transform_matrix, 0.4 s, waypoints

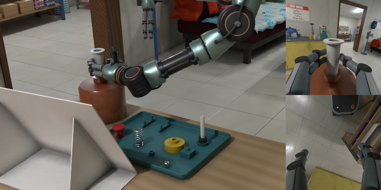R 487 -203 200, 0 0 -100, 0 100 0, 126, tips 0 -75 146, 12 74 147, -12 74 147. L 607 180 193, 66 -75 0, -75 -66 0, 27, tips 0 21 145, 12 -23 146, -12 -23 146. Base. Camera 237 1530 645, 16 -91 -38, -99 -14 -7
right matrix: -1.000 0.000 -0.002 0.487 0.000 1.000 -0.001 -0.203 0.002 -0.001 -1.000 0.200; gripper: 0.126; thumb: 0.000 -0.075 0.146; index: 0.012 0.074 0.147; middle: -0.012 0.074 0.147
left matrix: 0.000 -0.754 0.657 0.607 -0.003 -0.657 -0.754 0.180 1.000 -0.002 -0.002 0.193; gripper: 0.027; thumb: 0.000 0.021 0.145; index: 0.012 -0.023 0.146; middle: -0.012 -0.023 0.146
base: 0.000 0.000 0.000

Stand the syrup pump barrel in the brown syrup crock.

right matrix: -1.000 0.000 -0.001 0.486 0.000 1.000 0.000 -0.203 0.001 0.000 -1.000 0.200
left matrix: -0.001 -0.754 0.657 0.605 -0.003 -0.657 -0.754 0.180 1.000 -0.003 -0.001 0.192; gripper: 0.012; thumb: 0.000 0.003 0.139; index: 0.012 -0.008 0.141; middle: -0.012 -0.008 0.141
